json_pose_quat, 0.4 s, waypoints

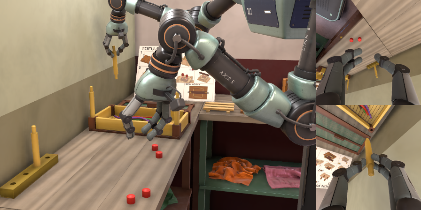R 512 -663 1088, 11 -39 -91, 95 30 -1, 8, tips 0 -12 145, 12 14 146, -12 12 146. L 424 162 1017, 30 -26 -92, 84 53 12, 28, tips 0 23 145, 12 -22 147, -12 -22 146. Base. Camera 436 926 1278, -6 -96 -26, -100 7 0
{"right": {"position": [0.512, -0.663, 1.088], "rotation": [0.163, 0.577, 0.791, -0.127], "gripper": 0.008, "thumb": [0.000, -0.012, 0.145], "index": [0.012, 0.014, 0.146], "middle": [-0.012, 0.012, 0.146]}, "left": {"position": [0.424, 0.162, 1.017], "rotation": [0.197, 0.481, 0.853, -0.038], "gripper": 0.028, "thumb": [0.000, 0.023, 0.145], "index": [0.012, -0.022, 0.147], "middle": [-0.012, -0.022, 0.146]}, "base": [0.000, 0.000, 0.000]}

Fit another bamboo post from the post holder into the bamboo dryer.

{"right": {"position": [0.510, -0.666, 0.990], "rotation": [0.162, 0.608, 0.767, -0.128], "gripper": 0.000, "thumb": [0.000, 0.012, 0.132], "index": [0.012, -0.006, 0.137], "middle": [-0.012, -0.006, 0.138]}, "left": {"position": [0.425, 0.162, 1.017], "rotation": [0.197, 0.481, 0.853, -0.039], "middle": [-0.012, -0.022, 0.147]}}
